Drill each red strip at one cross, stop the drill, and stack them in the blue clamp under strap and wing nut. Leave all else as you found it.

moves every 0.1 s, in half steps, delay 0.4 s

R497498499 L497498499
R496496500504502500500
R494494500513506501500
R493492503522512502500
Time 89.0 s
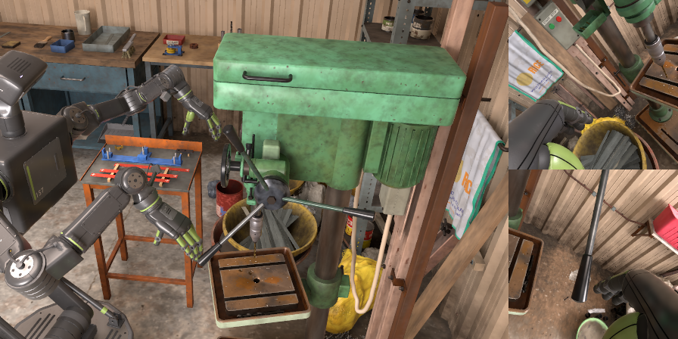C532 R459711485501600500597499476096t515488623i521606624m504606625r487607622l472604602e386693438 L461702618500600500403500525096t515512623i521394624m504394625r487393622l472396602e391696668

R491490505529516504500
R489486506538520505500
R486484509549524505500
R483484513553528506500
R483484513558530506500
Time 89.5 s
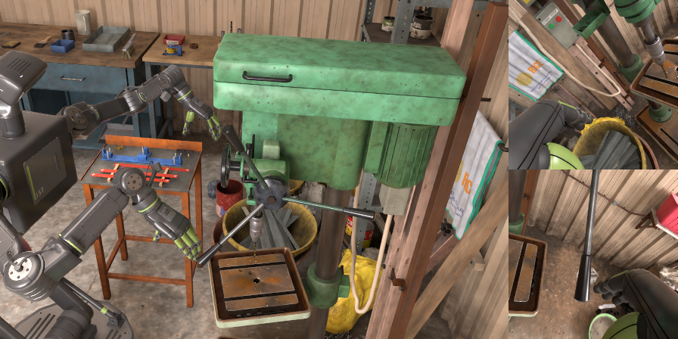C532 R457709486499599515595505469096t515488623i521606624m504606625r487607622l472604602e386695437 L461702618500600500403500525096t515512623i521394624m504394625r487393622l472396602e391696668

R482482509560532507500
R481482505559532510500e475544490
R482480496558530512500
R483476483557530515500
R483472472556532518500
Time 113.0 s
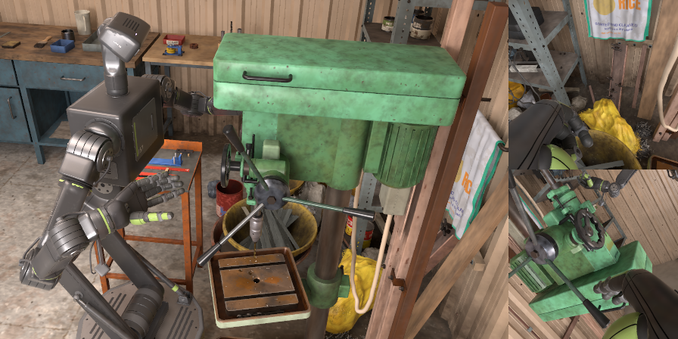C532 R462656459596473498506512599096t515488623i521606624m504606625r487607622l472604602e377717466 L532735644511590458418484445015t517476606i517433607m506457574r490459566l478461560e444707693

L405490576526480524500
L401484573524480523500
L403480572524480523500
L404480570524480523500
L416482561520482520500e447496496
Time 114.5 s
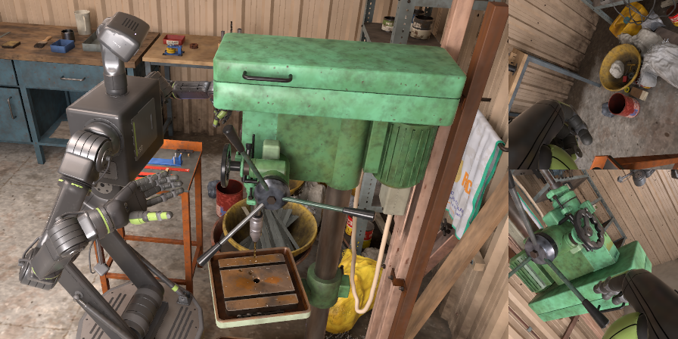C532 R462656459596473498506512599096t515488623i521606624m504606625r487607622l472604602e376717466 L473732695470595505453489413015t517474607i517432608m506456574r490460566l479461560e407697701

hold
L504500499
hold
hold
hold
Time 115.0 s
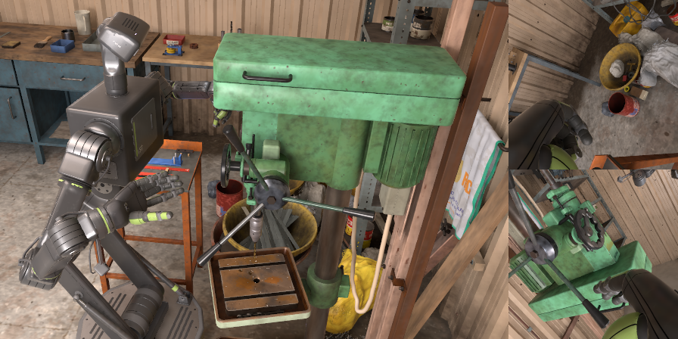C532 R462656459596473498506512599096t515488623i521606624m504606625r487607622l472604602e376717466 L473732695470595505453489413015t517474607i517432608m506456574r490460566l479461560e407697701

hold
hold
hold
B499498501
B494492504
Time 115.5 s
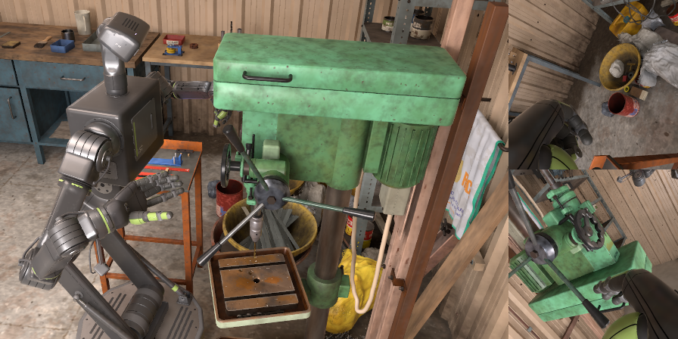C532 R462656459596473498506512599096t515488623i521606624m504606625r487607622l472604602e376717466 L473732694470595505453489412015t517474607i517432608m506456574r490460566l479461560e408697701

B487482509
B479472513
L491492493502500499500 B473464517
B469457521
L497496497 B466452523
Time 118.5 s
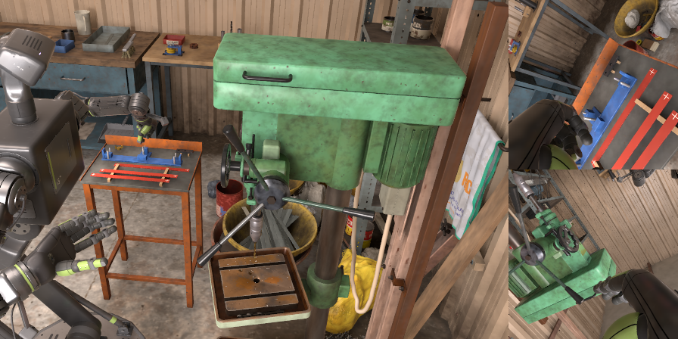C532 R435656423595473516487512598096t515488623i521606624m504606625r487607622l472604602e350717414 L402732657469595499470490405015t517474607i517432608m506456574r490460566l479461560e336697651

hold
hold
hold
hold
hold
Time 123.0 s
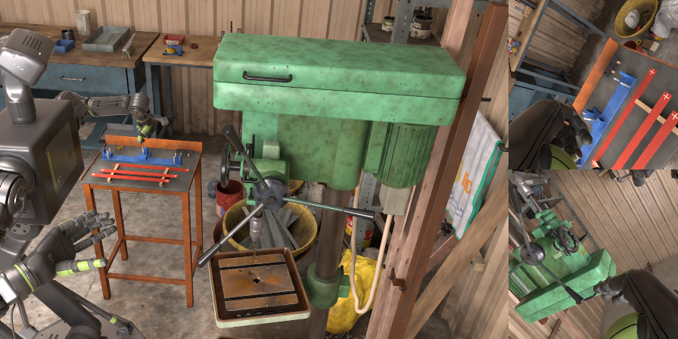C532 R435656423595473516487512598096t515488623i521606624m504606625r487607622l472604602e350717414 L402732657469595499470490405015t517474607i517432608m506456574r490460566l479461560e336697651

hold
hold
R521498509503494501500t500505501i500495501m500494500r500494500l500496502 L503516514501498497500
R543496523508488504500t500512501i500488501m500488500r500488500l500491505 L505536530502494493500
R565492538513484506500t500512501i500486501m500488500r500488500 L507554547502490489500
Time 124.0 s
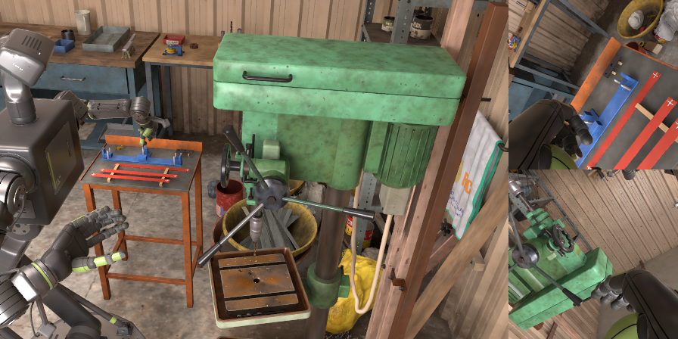C532 R443655428594474522479507598081t515499624i521594626m504596625r488596622l472597606e354714411 L403739663474597499474492404015t517474607i517432608m506456574r490460566l479461560e333699649

R557464577492482507500t501524497i500487499m500492499e584446496 L505564554503490486500
R551460579486486509500t500505500i500498500m500498500e597456513 L506560551503490486500
R548458582484488508500t500490500i500503500e611470533 L505554547503490486500
R542458583481488507500e606464539 L504544539502492489500
R536460578479490508500e591452537 L502534529504494492500
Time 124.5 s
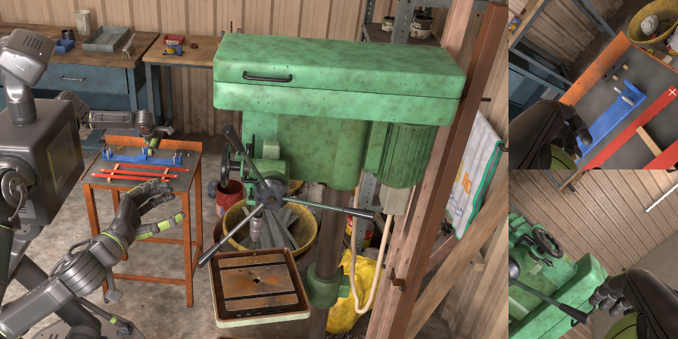C532 R465648449589481542457502590060t515511624i521585626m504587625r488586622l473589609e375698403 L405760680489599498484496401015t517474607i517432608m506456574r490460566l479461560e331705644

R525464561482494504500 L501516515
R515474541488496502500 L499504503
R504486518
R499494503498500501500 L499496498499500498500
hold
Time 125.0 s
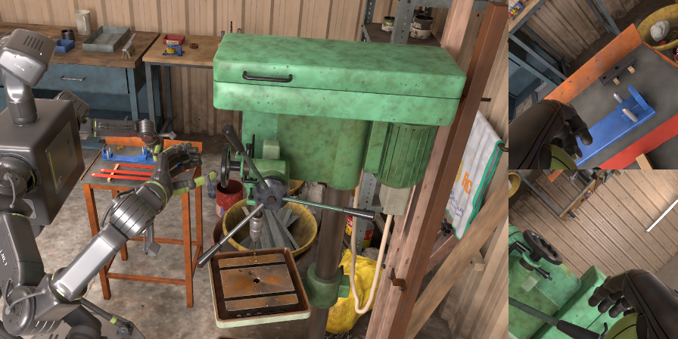C532 R478638471584496555446511584059t515510624i521584625m504584625r488585622l473587609e402687410 L407775692499600500492500400015t517474607i517432608m506456574r490460566l479461560e335711642

hold
hold
hold
R497498497 L497496499
hold
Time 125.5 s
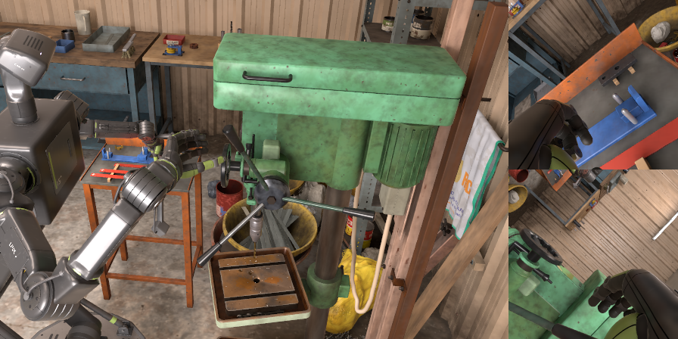C532 R481635477583500556445515582060t515509624i521584625m504584625r488585622l473587609e408682413 L408775692500600500492500400015t517474607i517432608m506456574r490460566l479461560e335711641

L497496499
hold
hold
hold
hold
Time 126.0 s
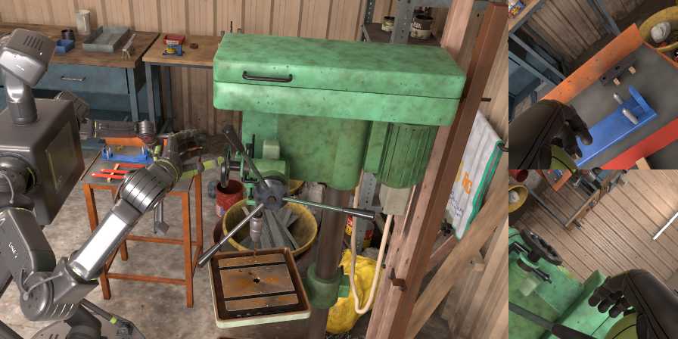C532 R481635477583500556445515582060t515509624i521584625m504584625r488585622l473587609e407682413 L407775692500600500492500400015t517474607i517432608m506456574r490460566l479461560e334711641

hold
hold
hold
hold
hold
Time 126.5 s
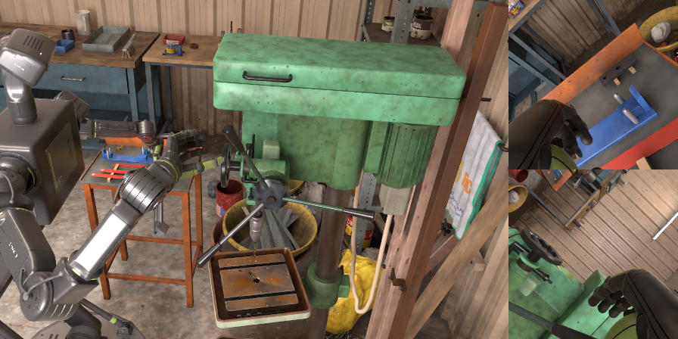C532 R481635477583500556445515582060t515509624i521584625m504584625r488585622l473587609e407682413 L407775692500600500492500400015t517474607i517432608m506456574r490460566l479461560e334711641

hold
hold
hold
hold
hold
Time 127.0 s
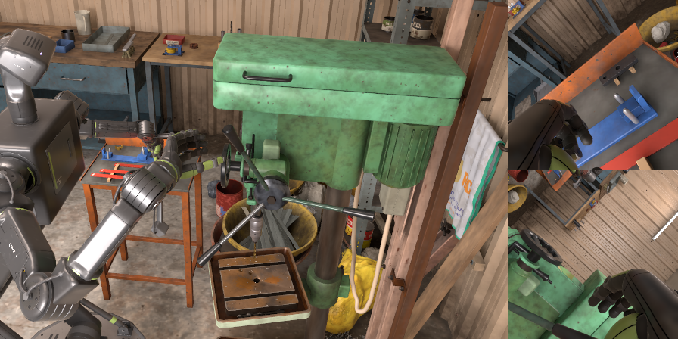C532 R481635477583500556445515582060t515509624i521584625m504584625r488585622l473587609e407682413 L407775692500600500492500400015t517474607i517432608m506456574r490460566l479461560e334711641

hold
R511498511t500506500i500495500m500495500r500491500l500494500
R524496525501500497500r500490500
R533496530500500496500t500506500i500495500m500495500r500495500l500494500
R533496530t500504500i500495500m500495500r500497500l500495500
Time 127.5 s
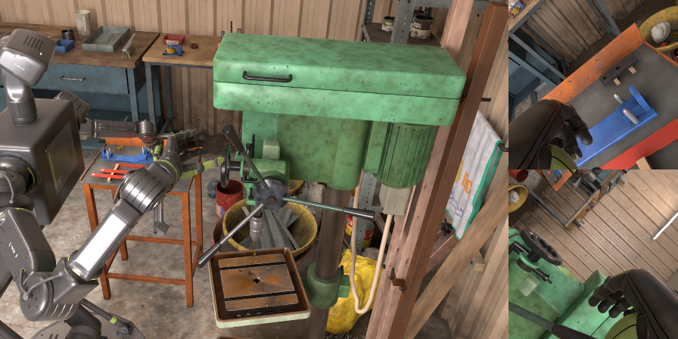C532 R481635477583500556445515582060t515509624i521584625m504584625r488585622l473587609e407682413 L407775692500600500492500400015t517474607i517432608m506456574r490460566l479461560e334711641

R529498527499502498500t500504500i500495500m500495500
R525498521t500499500i500499500m500499500
R523498517t500508499i500496499m500498499
R525496516t500502500i500499500m500499500
R525498516t500508499i500495499m500497499
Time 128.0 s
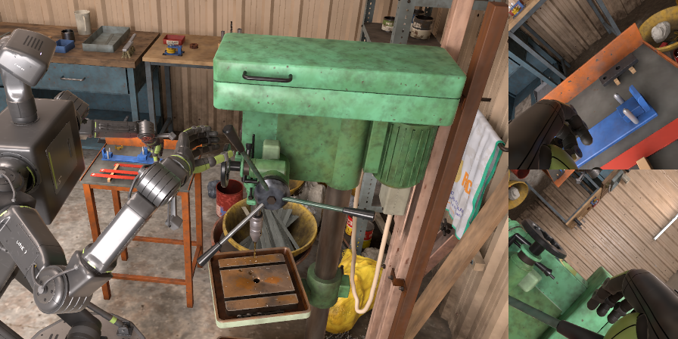C532 R487635483583499556445516582047t515516624i521578625m504578625r488577622l473579609e413681418 L407775692500600500492500400015t517474607i517432608m506456574r490460566l479461560e334711641

R522498513t500498500i500501500m500499500
R511498507
Rt500497501m500501501
hold
Rt500504500i500496500m500496500r500495500l500494500
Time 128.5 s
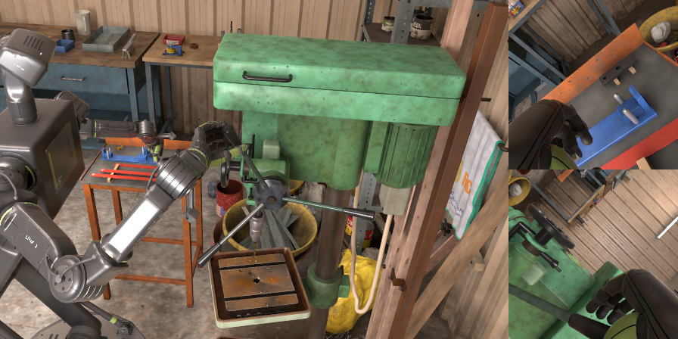C532 R495635489583499556445517582037t515521624i521573625m504574625r488575622l473577609e419679423 L407775692500600500492500400015t517474607i517432608m506456574r490460566l479461560e334711641

Rt500505500m500495500
Rt500505500m500495500r500495500l500495500
Rt500504500i500496500m500495500r500495500l500495500
Rt500504500m500495500r500495500l500495500
Rt500504500i500497500m500495500r500495500l500495500
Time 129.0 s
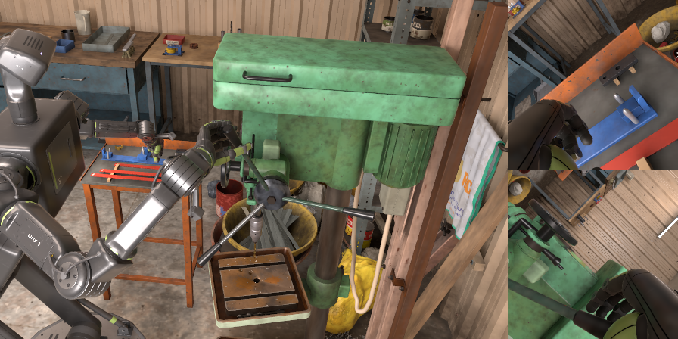C532 R497635490583499555446517582038t515520624i521573625m504574625r488574622l473576609e420679424 L407775692500600500492500400015t517474607i517432608m506456574r490460566l479461560e334711641

Rt500504500i500497500m500495500r500495500l500495500
Rt500504500i500497500m500495500r500495500l500495500
Rt499504500i500497500m500495500r500495500l500495500
Rt499504500i500496500m500495500r500495500l500495500
Rt500504500m500495500r500494500l500495500
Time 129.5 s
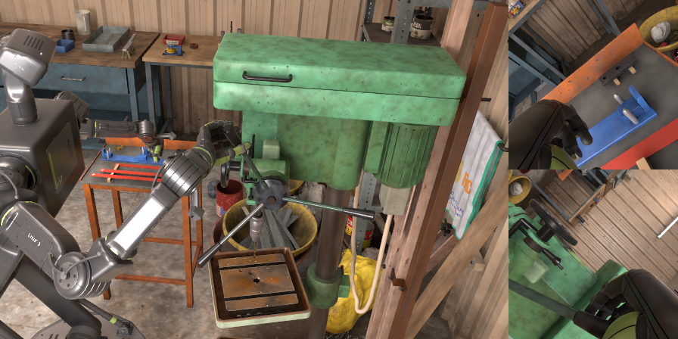C532 R497635490583499555446517582024t515527624i521567625m504565625r488565622l473567609e420679424 L407775692500600500492500400015t517474607i517432608m506456574r490460566l479461560e334711641

Rt500505500i500499500m500495500r500494500l500495500
Rt500505500i500501500m500495500r500494500l500495500
Rt500505500m500495500l500496500
Rt501506498i500497499m500498499r500500499l501500500
R497498499t502518492i500490497m500496497l500501500
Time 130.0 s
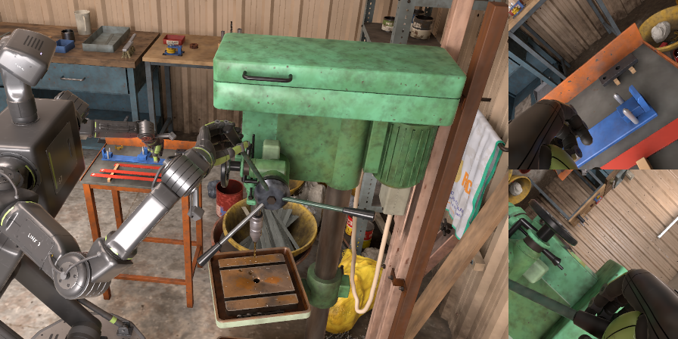C532 R497635490583499555446517582012t515533624i521563625m504557626r488557622l472559609e420679424 L407775692500600500492500400015t517474607i517432608m506456574r490460566l479461560e334711641

Rt504528486i499484494m500493495
Rt504529485i499482494m501493496
Rt502522488i499482493l501497499
Rt502519488i500485494l501499500
Rt503520488i500484494m500496498r500499501l501499500
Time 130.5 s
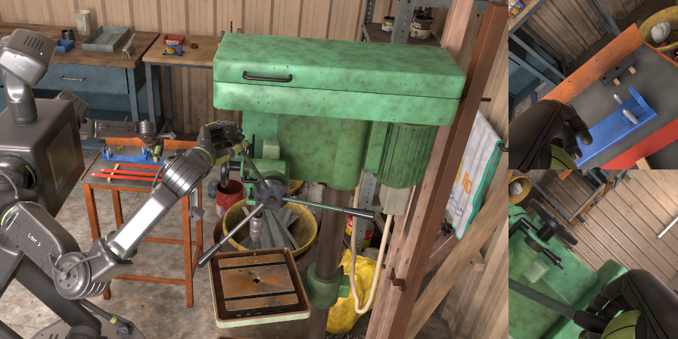C532 R497635490583499555446517582002t515540623i521563625m504552625r488553621l473555609e420679424 L407775692500600500492500400015t517474607i517432608m506456574r490460566l479461560e334711641

hold
Rl500499500
hold
Ri498483494
hold
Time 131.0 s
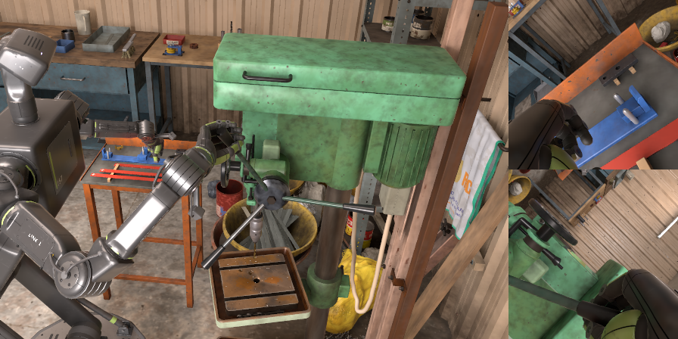C532 R497635490583499555446517582000t517551619i521559624m505547622r488553621l473554609e420679425 L407775692500600500492500400015t517474607i517432608m506456574r490460566l479461560e334711641

hold
Rl500499500
hold
Rt502520488
hold
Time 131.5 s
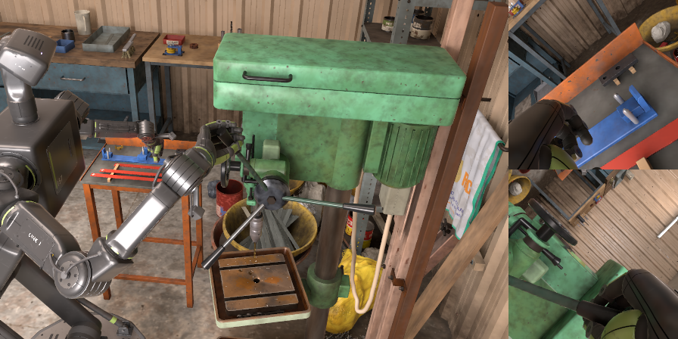C532 R497635490583499555446517582000t517551619i521560624m505546622r488552622l472554609e420679425 L407775692500600500492500400015t517474607i517432608m506456574r490460566l479461560e334711641

hold
hold
hold
hold
hold
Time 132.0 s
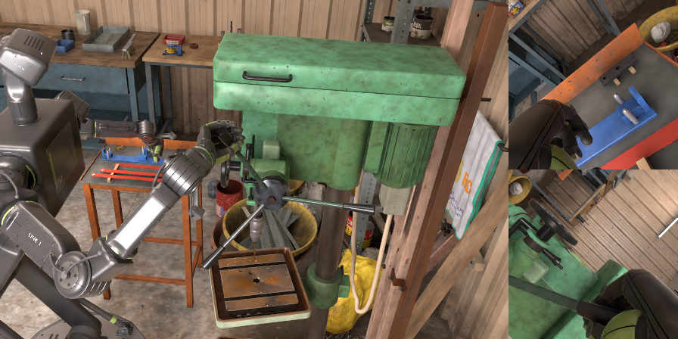C532 R497635490583499555446517582000t517552619i520560624m505546622r488552622l472553609e420679425 L407775692500600500492500400015t517474607i517432608m506456574r490460566l479461560e334711641

hold
hold
hold
L477502496
L455508493
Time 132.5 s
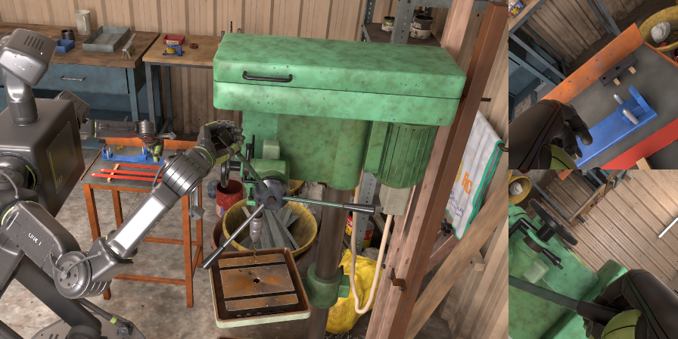C532 R497635490583499555446517582000t517552619i520560624m505546622r488552622l472553609e420679424 L407775692500600500492500400015t517474607i517432608m506456574r490460566l479461560e334711641

L441512492
L437512492
L437512492e455488476
L440512493e460486479
L455516493
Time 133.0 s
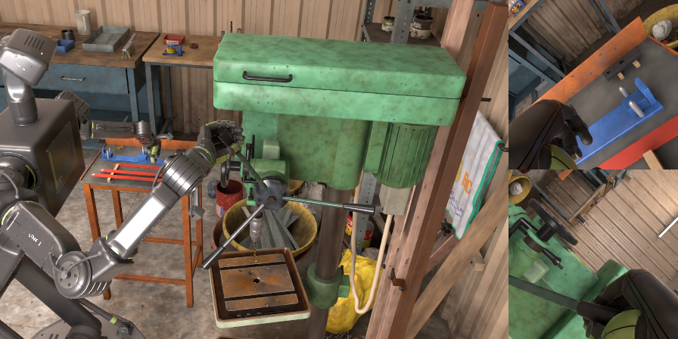C532 R497635490583499555446517582000t517552619i520560624m505546622r488552622l472553609e420679424 L403776692500600500492500400015t517474607i517432608m506456574r490460566l479461560e331711640

L471520496
L487520499
L495518504
L499510509
L500500513
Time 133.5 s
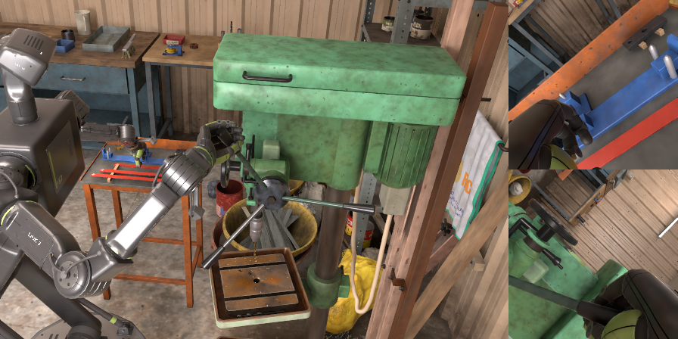C532 R497635490583499555446517582000t517552619i520560625m505546622r488552622l472553609e420679425 L388781691500600500492500400015t517474607i517432608m506456574r490460566l479461560e320709633

Rm500496498 L500500517
L499500520i499497501
L500500517i499495501
Rr500499500 L498500511
Rm500497499 L498498507i499494502
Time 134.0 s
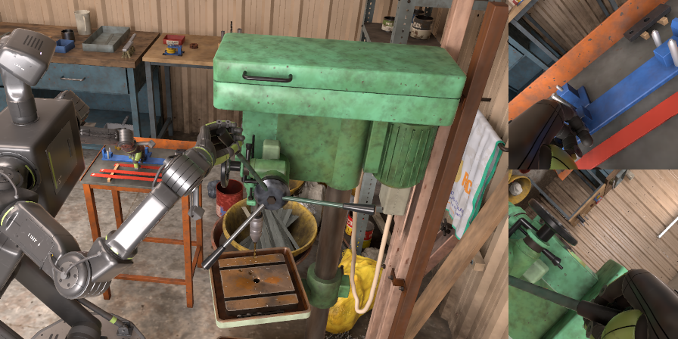C532 R497635490583499555446517582000t517552619i520560625m505546622r488552622l472553609e420679425 L386784692500600500492500400014t517474607i518435607m506456574r490460566l479461560e320710633

L501498504i499494502
Rt503520488 L511498500
Rl501499499 L522498496i499495501
L529500493
Rl501499500 L531500493e521506511
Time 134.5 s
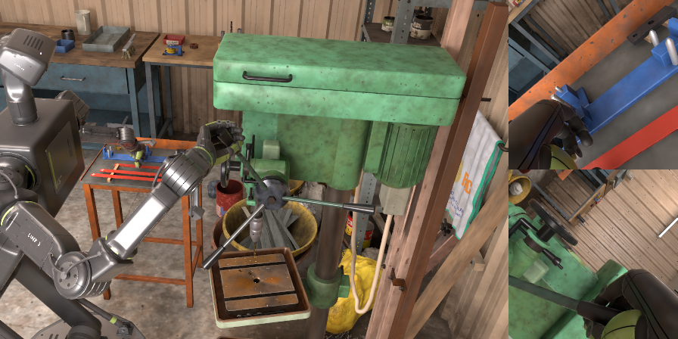C532 R497635490583499555446517582000t517552619i520560625m504546622r488552622l472553609e420679425 L386784695500600501492501400014t517474607i517434607m506456574r490460566l479461560e322710634

L529500493i500500499e521504511
L527500492i500503499e521508509
L528498489e521510505
L526500490i500503500e521510505
L517506494
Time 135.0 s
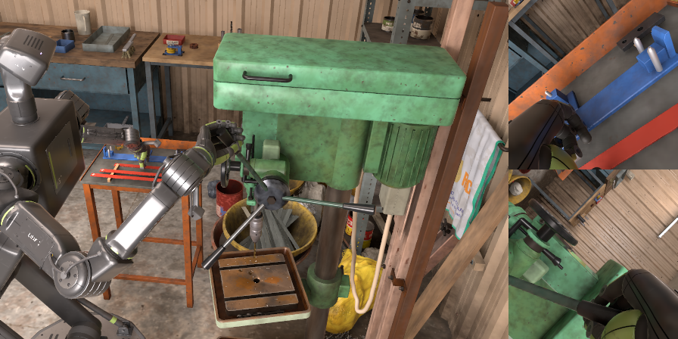C532 R497635490583499555446517582000t517552619i520560625m504545622r488552622l472553609e420679425 L392785694500600500492500400017t517474607i516428609m506456574r490460566l479461560e326712635

Rm501497498l500499500 L507512497i500501500
L503506497
Rm500497498
Rt502520488l501500500 L499500496
Lt501496500i501505500
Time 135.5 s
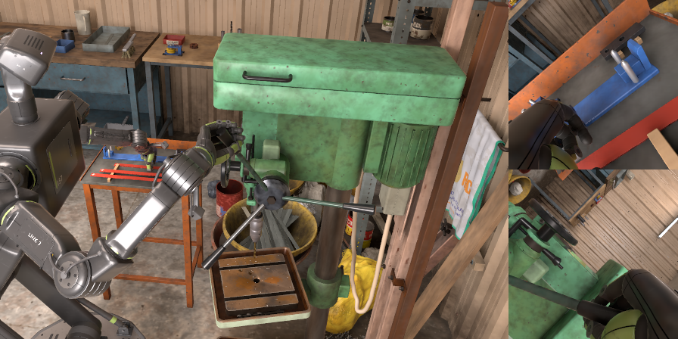C532 R497635490583499555446517582000t517552619i520560625m504545622r488552622l472553609e420679425 L399787693500600500492500400015t517474607i517432608m506456574r490460566l479461560e331714637

hold
Lt500496500
Rl501499499 Li500504501
Lt500498500i500504501
Lt500498500i500504501
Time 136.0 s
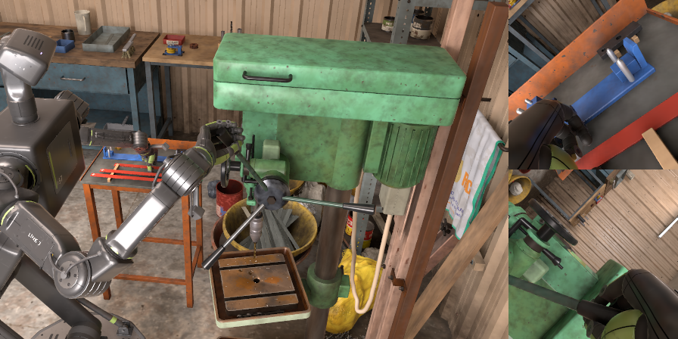C532 R497635490583499555446517582000t517553618i520560625m504545621r488552622l471553609e420679425 L400787693500600500492500400014t517473607i517433607m506456574r490460566l479461560e332715636

Lt500501499i500501499
Lt500498498i500503498m500500498r500500498l500500498
Lt501497498m500500497r500500497
Lt501496499i501504499m500500497r500500497l501500497
L497498499t501496498i501505498m500500497r500500497
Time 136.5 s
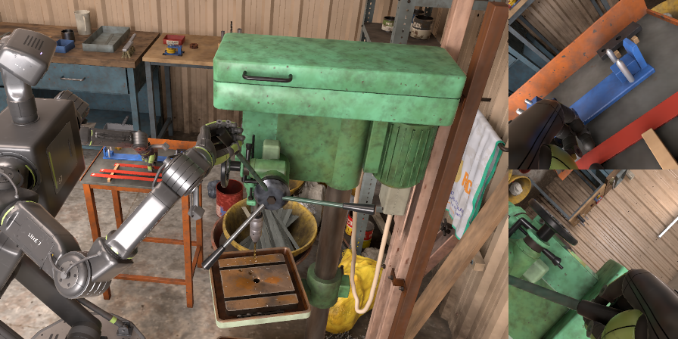C532 R497635490583499555446517582000t517553618i520560625m504545621r488552622l472552608e420679425 L400787693500600500492500400007t517470607i518439608m506456574r490460566l479461560e332715636

L497492499t501495498i501506498m500500497r500500497l501500498
L497486499m500500497r500500497l500500498
L497480499t500494497i501508497m500500497r500500497l500500498
L499476498
L499464498m500500497r500499497l500499498
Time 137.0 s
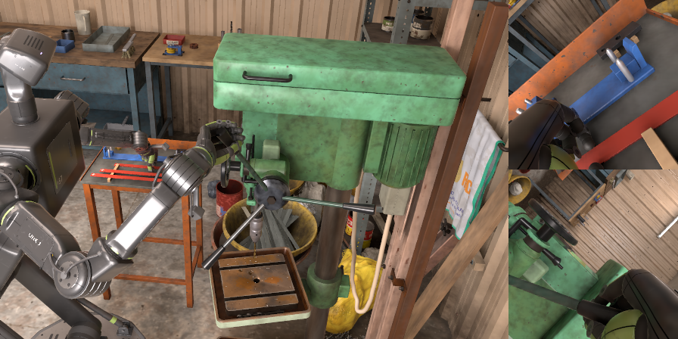C532 R497635490583499555446517582000t517553618i520560625m504545621r488552622l472552608e420679425 L400787692500600500492500400007t518469606i518438608m506456571r490460563l479461557e332715636

L497454499
L499454498m500500497l500499498
L499462498
L499476498m500499498r500499499l500499498e497488510
hold
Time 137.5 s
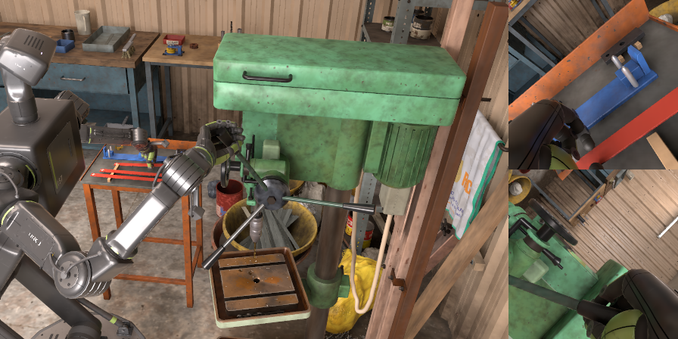C532 R497635490583499555446517582000t517553618i520560625m504545621r488552622l472552608e420679424 L400783692500600500492500400007t517469607i518439608m506456566r490460559l479460554e330713637

Rl499500500
Rt503520488 Lr499499499
hold
Rl502500500
hold
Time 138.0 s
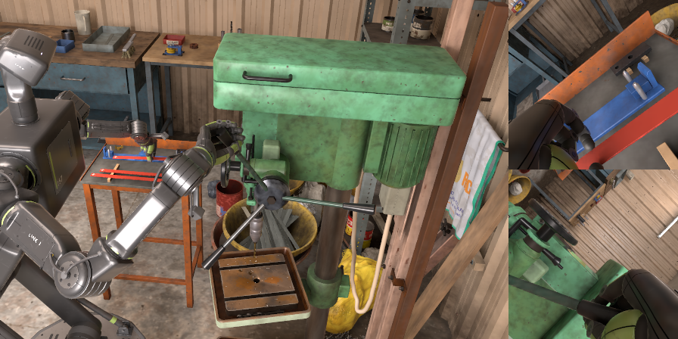C532 R497635490583499555446517582000t517553618i520560625m504545621r488552622l472552608e420679424 L400775693500600500492500400007t518469607i518439608m506455563r490459557l478459551e328710639

L497496497
hold
Rl500499500
hold
hold
